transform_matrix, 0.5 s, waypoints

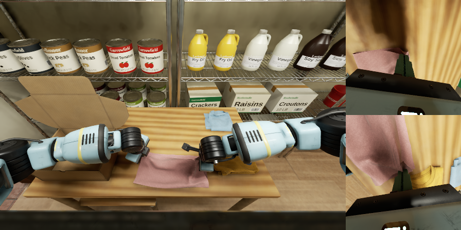R 400 -131 862, 29 -2 -96, 95 -10 29, 2. L 437 147 860, 30 2 -95, 89 -36 27, 2. Base. Head 0 44. Camera 106 0 1438, 72 0 -69, 0 -100 0
right matrix: 0.101 0.951 0.291 0.400 0.995 -0.101 -0.016 -0.131 0.014 0.291 -0.957 0.862; gripper: 0.002
left matrix: 0.337 0.894 0.296 0.437 0.933 -0.359 0.022 0.147 0.126 0.269 -0.955 0.860; gripper: 0.002
base: 0.000 0.000 0.000
head: 0.001 0.767

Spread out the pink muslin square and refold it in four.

right matrix: 0.107 0.945 0.308 0.404 0.994 -0.105 -0.023 -0.133 0.011 0.309 -0.951 0.857; gripper: 0.005
left matrix: 0.340 0.885 0.318 0.443 0.931 -0.364 0.019 0.146 0.133 0.289 -0.948 0.854; gripper: 0.005
